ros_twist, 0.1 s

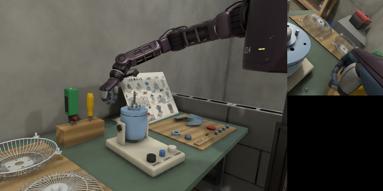R 521 -309 159, -5 5 -100, 62 79 0, 0, tips 15 33 90, 16 43 92, 5 37 59, -8 34 52, -18 33 48. Base. Camera 397 488 363, -1 -98 -20, -100 1 4

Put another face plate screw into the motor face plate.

twist: {linear: {x: 0.000, y: 0.000, z: -0.039}, angular: {x: 0.00, y: 0.00, z: 0.00}}
gripper: {position: 0.000}
thumb: {thumb_x: 0.000, thumb_y: 0.000, thumb_z: 0.000}
index: {index_x: 0.000, index_y: 0.000, index_z: 0.000}
middle: {middle_x: 0.000, middle_y: 0.000, middle_z: 0.000}
ring: {ring_x: 0.000, ring_y: 0.000, ring_z: 0.000}
little: {little_x: 0.000, little_y: 0.000, little_z: 0.000}
cmd_vel: {linear: {x: 0.000, y: 0.000}, angular: {z: 0.00}}
